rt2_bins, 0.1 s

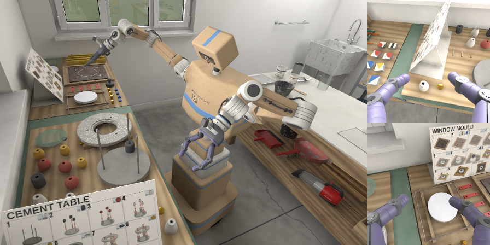R 507 -598 1106, 66 -38 -64, -50 -86 0, 63, tips 0 -40 146, 0 40 146. L 511 377 1105, 77 -1 -64, -2 -100 0, 60, tips 0 38 146, 0 -38 146. Base. Camera 877 752 1634, -53 -61 -59, -79 61 8

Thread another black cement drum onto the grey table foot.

0 128 128 128 128 128 128 126 128 128 128 128 128 128 128 128 128 128 128 128 133 128 128 128 128 128 128 127 120 136
